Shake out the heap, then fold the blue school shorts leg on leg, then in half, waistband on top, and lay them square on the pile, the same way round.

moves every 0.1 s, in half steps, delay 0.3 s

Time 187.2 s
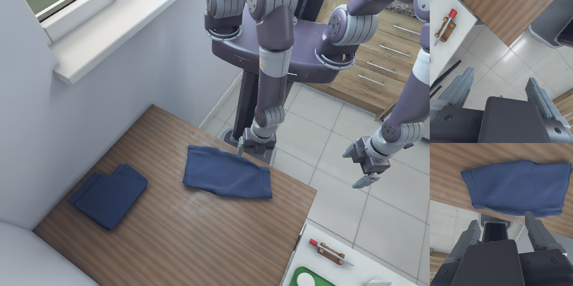C558 R542688356496600501400496502080e535569386 L614673339500600500497500600094e609555372

R543538485499500502500
R539538488499500502496
R532538488499502502500
R529540489498502503497
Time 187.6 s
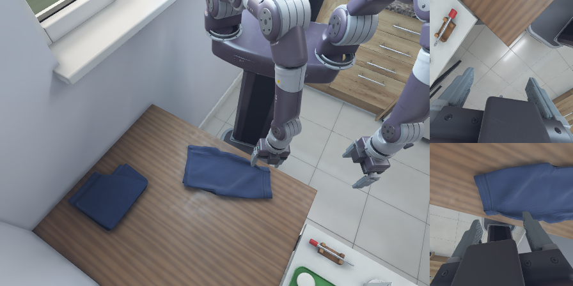C558 R552695353494600500400494502073e541576385 L614673339500600500497500600094e609555372

R523540492
R519540495497500501496
R511540497499500502500
R505540499499500502500
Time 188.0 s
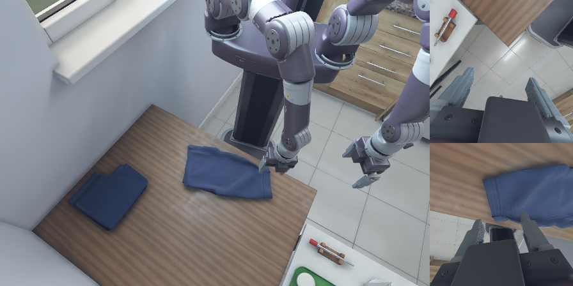C558 R559705350492600500400492503066e547589383 L614673339500600500497500600094e609555372

R502542501
R501542503
R499544502
R499544502
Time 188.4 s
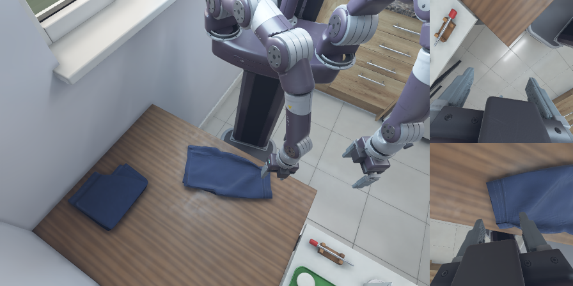C558 R561714349490600500401490504062e549599383 L614673339500600500497500600094e609555372

R499546502
R499542502
R499526502
R499508502
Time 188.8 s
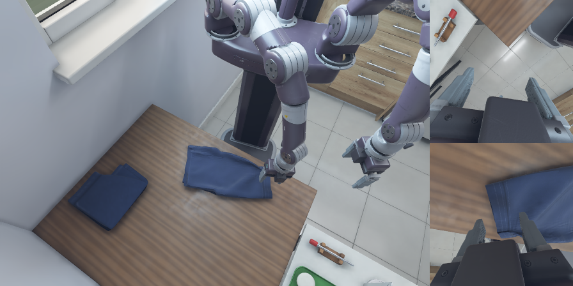C558 R561723349490600500401490504062e549606383 L614673339500600500497500600094e609555372

hold
hold
hold
R498504503
R498510503
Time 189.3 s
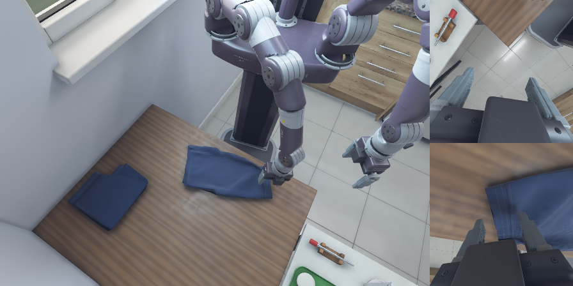C558 R561728349491600500401491504062e549612383 L614673339500600500497500600094e609555372

R498516503
R501518503
R501518503
R498518503
R498514503
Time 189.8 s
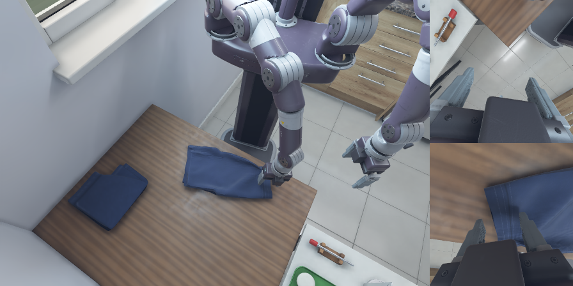C558 R561730349490600500401490504062e549614383 L614673339500600500497500600094e609555372

R498512503
R501506503
hold
hold
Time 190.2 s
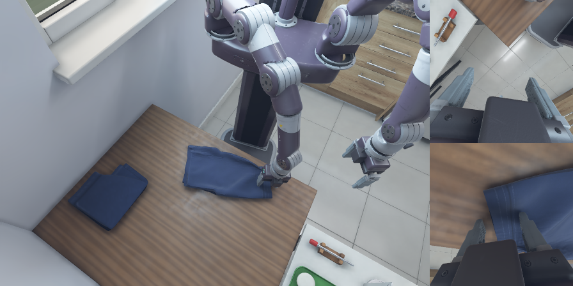C558 R561734349490600500401490504062e549619383 L614673339500600500497500600094e609555372

hold
R496504502499502502493
R492504502499502502487
R489504503
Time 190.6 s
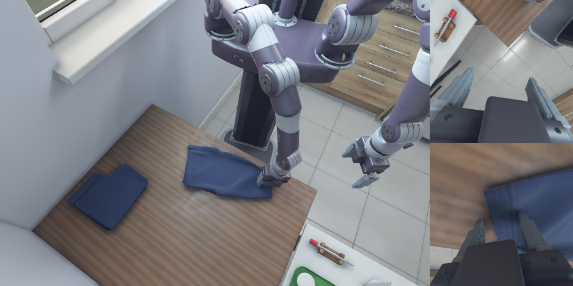C558 R561734349491600500400491503061e549619384 L614673339500600500497500600094e609555372

R487502502499500502492
R486502504501500503500
R487502502500500504493
R487502502500500504500
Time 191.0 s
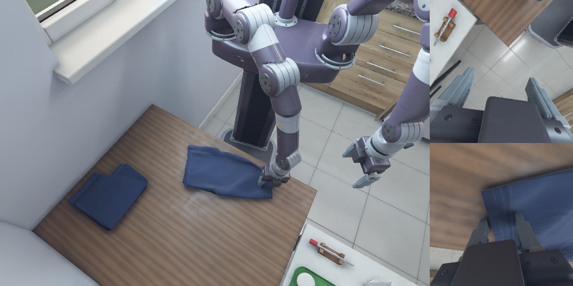C558 R561734349491600500401491504041e548619383 L614673339500600500497500600094e609555372

R489502503500500504494
R489502503499500506500
R489502503500500507494
R488502505500500507500
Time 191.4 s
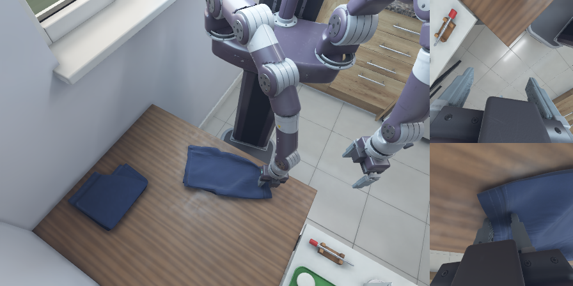C558 R558734349488599500401488504028e548619383 L614673339500600500497500600094e609555372

R489502503500500509493
R489502503500500512500
R489502503500500512495
R489502503
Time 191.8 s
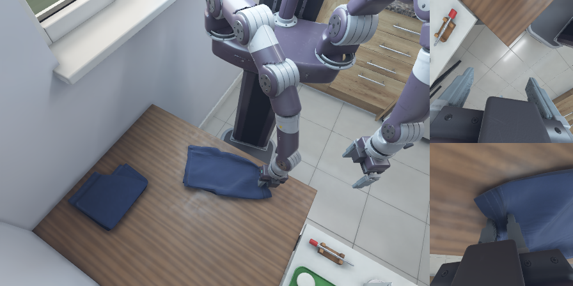C558 R557734349483598500402483504016e549620384 L614673339500600500497500600094e609555372

R491502504499500502497
R491502504
R491502504
hold
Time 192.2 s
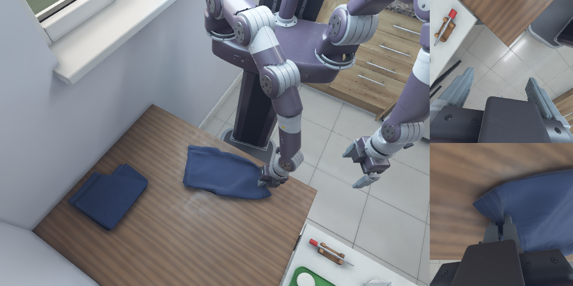C558 R556734349478597500403478504010e549621384 L614673339500600500497500600094e609555372

hold
R497502505502500501495
R497500505502500501495
hold
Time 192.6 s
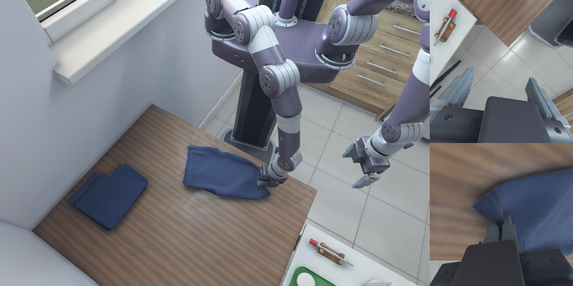C558 R555734349478597499403478504010e549621384 L614673339500600500497500600094e609555372

hold
R497500505
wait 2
R495486504499500497500
R493472505
R491464504500500496500
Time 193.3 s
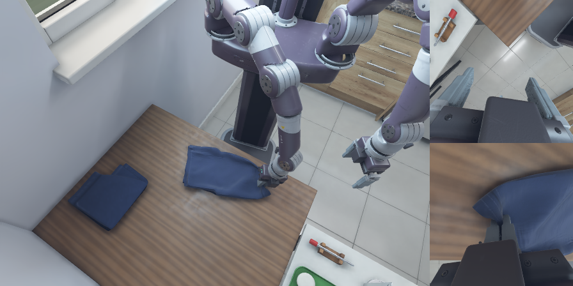C558 R555734349477597500403477504008e549621384 L614673339500600500497500600094e609555372

R489462503500500496500
R486462504500500496500
R485462503500500496500
R482462503501502494500
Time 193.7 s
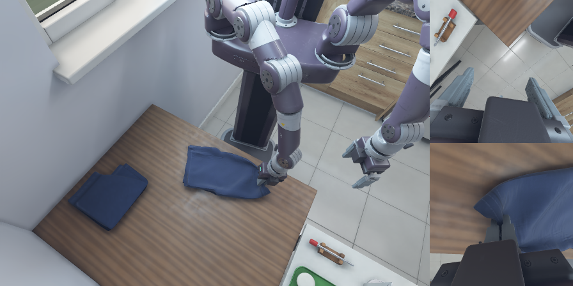C558 R554730350480598499402480504008e549614383 L614673339500600500497500600094e609555372

R479460504501502494500
R475458504501500494500
R470456504500500493500
R465458505500500493500
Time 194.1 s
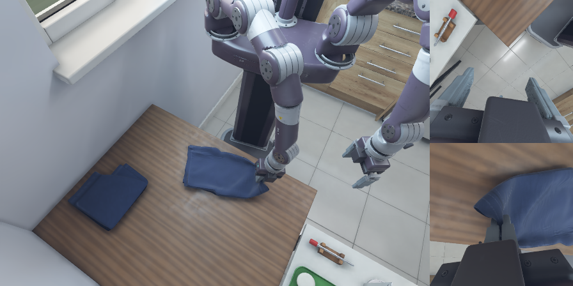C558 R550721350484599500401484504008e545602381 L614673339500600500497500600094e609555372

R463460504500500491500
R461464503500500491500
R460468505500500491500
R460472505500500491500
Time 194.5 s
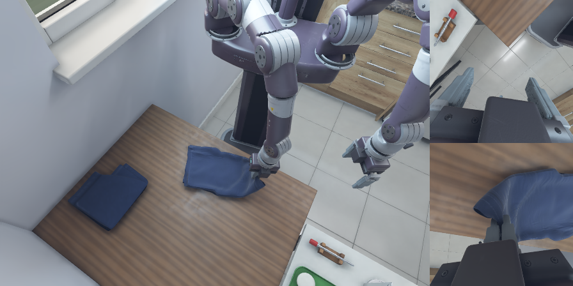C558 R545713350489599499401489504008e540594380 L614673339500600500497500600094e609555372

R460476505500500491500
R458478506501500489500
R456480505500502488500
R454482504500502488500
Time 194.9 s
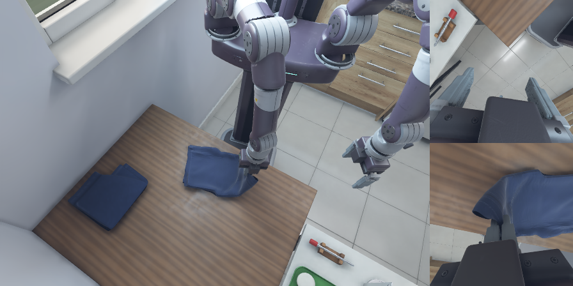C558 R536706350497600500400497504008e529585379 L614673339500600500497500600094e609555372

R453484505500500488500
R453488505500500488500
R458492506500500488500
R474496506
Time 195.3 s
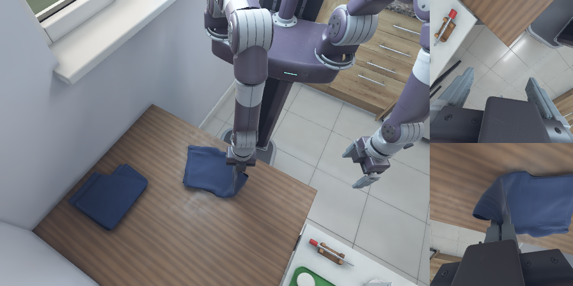C558 R526702351506600500400506505008e519581379 L614673339500600500497500600094e609555372

R489498503
hold
hold
hold
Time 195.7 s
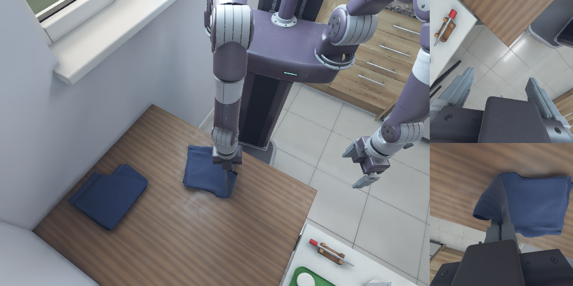C558 R519701351512599499401512505007e512580379 L614673339500600500497500600094e609555372

hold
hold
R477502503500500491500
R456506505502500485500
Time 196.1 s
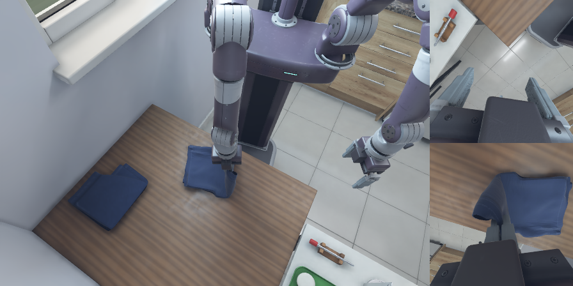C558 R519701351512599499401512505007e512580379 L614673339500600500497500600094e609555372

R446508506501502482500
R448510507498502483500
R450510506498500483500
R453512505499500486500
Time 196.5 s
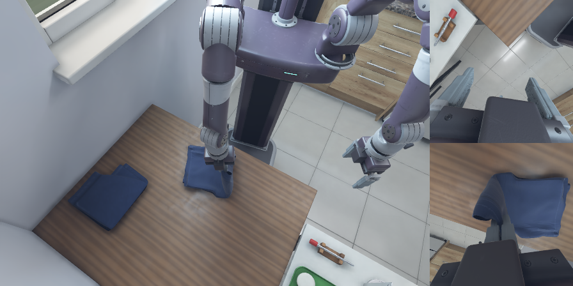C558 R512702351520598500402520505007e504583380 L614673339500600500497500600094e609555372

R458514506501500487500
R460516505501502487500
R463516504501500487500
R465516505500500488500
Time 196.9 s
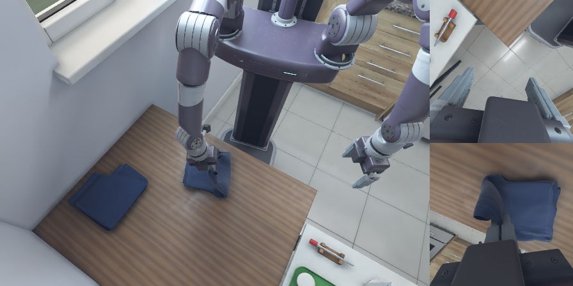C558 R503705352530595499405530505007e495586381 L614673339500600500497500600094e609555372

R468518504499500490500
R470520504499500490500
R472520505499500490500
R472522505499502490500
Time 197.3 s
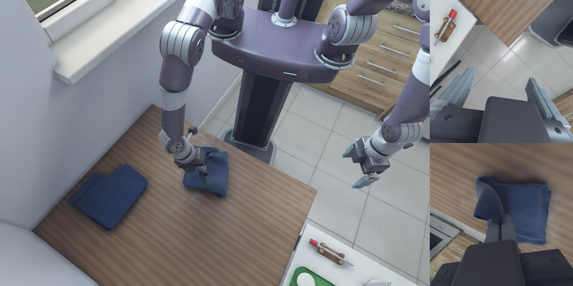C558 R495709352539592500408539505007e485593382 L614673339500600500497500600094e609555372

R473524503500502491500
R476526502500500491500
R477528503500500491500
R479530504499500490500
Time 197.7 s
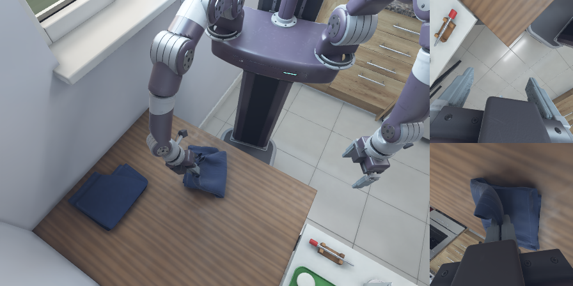C558 R489714353546589499411546506007e479601384 L614673339500600500497500600094e609555372

R481532505500500493500
R482532503500500493500
R485534503499500495500e486554508 Le501502498
R487534502499500495500e489550507 Le500502496
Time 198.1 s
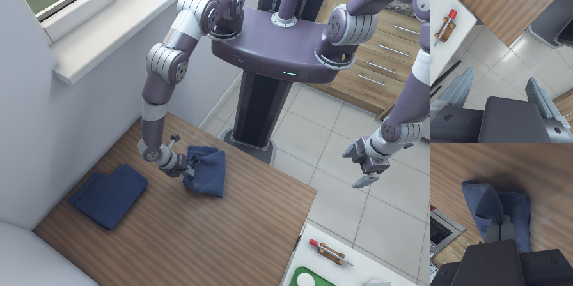C558 R484720353552585500415552505007e474611385 L614673339500600500497500600094e609555372

R492520502e494532506
hold
hold
hold
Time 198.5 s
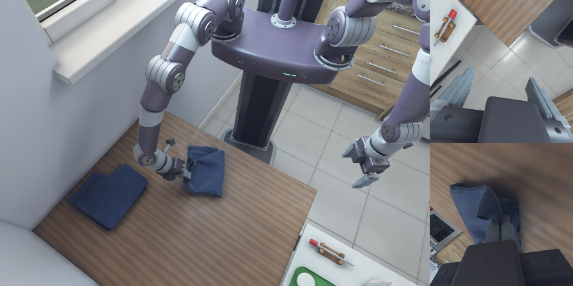C558 R481727353556583500417556505007e471623387 L614673339500600500497500600094e609555372

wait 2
R502498501
hold
R502498501
hold
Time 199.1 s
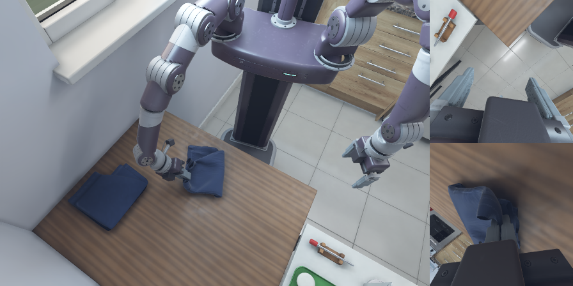C558 R481727353556583500417556505007e471624388 L614673339500600500497500600094e609554372

hold
R499496502500500500509
R499494502500500500523
R499492502
R499494502500500500506
R497494501
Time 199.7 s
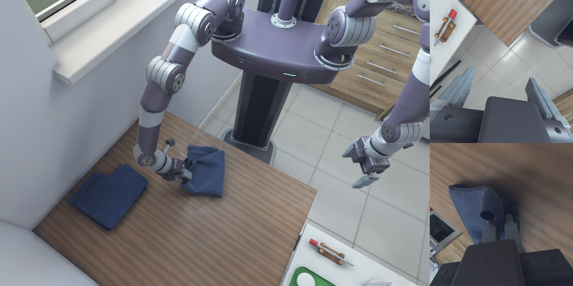C558 R481727353556583500417556505030e471623387 L614673339500600500497500600094e609554372

R496496502
R492496502
R489498503
R483498502501500503500
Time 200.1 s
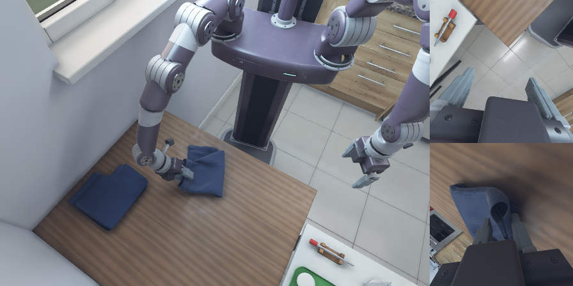C558 R480726353556583500417556505036e471623388 L614673339500600500497500600094e609554372

R476498502500500504503
R471498502499500506500
R470498504500500509500
R470498504500500509500
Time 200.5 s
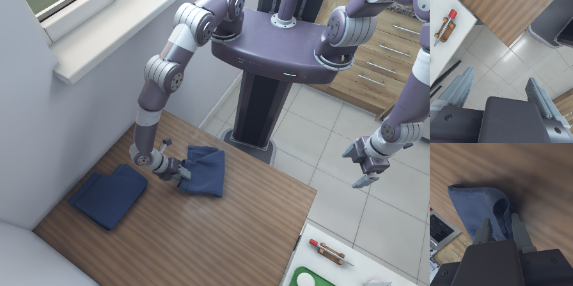C558 R477726353554584500416554505039e469623388 L614673339500600500497500600094e609554372

R468498503500500509500
R471500502501500510500
R474498501501500510503
R479492504500500512500
